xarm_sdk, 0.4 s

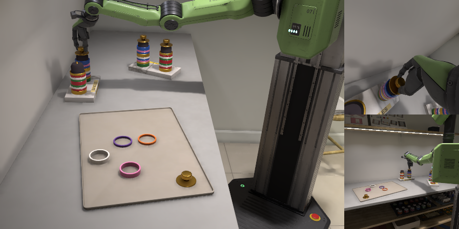R 403 -767 962, 0 0 -100, -32 -95 0, 11, tips 6 28 125, 24 62 125, 7 45 69, -10 41 62. Base. Camera 1400 349 1450, -74 -49 -47, -57 82 5
arm.set_servo_cartesian([403.2, -766.5, 962.0, -179.9, -0.1, -18.7])
arm.set_gripper_position(95)
arm.move_thumb(6.2, 28.1, 124.7)
arm.move_index(23.9, 62.3, 125.2)
arm.move_middle(6.5, 45.4, 69.1)
arm.move_ring(-9.9, 41.1, 61.7)
base.move(0.0, 0.0, 0.0)

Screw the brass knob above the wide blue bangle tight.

arm.set_servo_cartesian([403.3, -766.2, 962.0, -180.0, 0.0, -18.8])
arm.set_gripper_position(0)
arm.move_thumb(20.2, 47.1, 118.7)
arm.move_index(17.8, 46.3, 119.3)
arm.move_middle(6.5, 45.4, 69.2)
arm.move_ring(-9.9, 41.0, 61.7)
base.move(0.1, 0.0, 0.0)
